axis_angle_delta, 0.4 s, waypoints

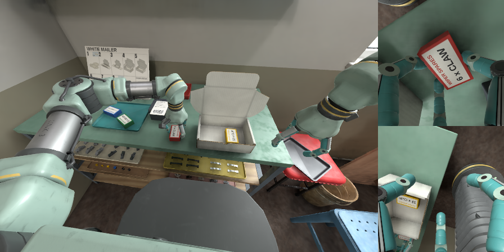R 397 -300 148, 14 0 -99, -96 26 -13, 89, tips 0 -52 147, 45 26 146, -45 26 147. L 503 109 25, 0 0 -100, -4 100 0, 52, tips 0 43 147, 24 -19 145, -23 -18 145. Base. Head 7 46. Camera 105 8 490, 69 8 -72, 12 -99 0

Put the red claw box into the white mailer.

right position: 0.0 0.0 0.0; rotation: -0.90 -0.35 -0.26 0.2; gripper: 8.9; thumb: 0.0 0.0 0.0; index: 0.0 0.1 0.0; middle: 0.0 0.1 0.0
left position: -0.1 0.0 3.8; gripper: 3.7; thumb: 0.0 -2.1 -0.5; index: 0.0 1.7 -0.3; middle: -0.1 1.5 -0.3
base: 0.0 0.0 0.0
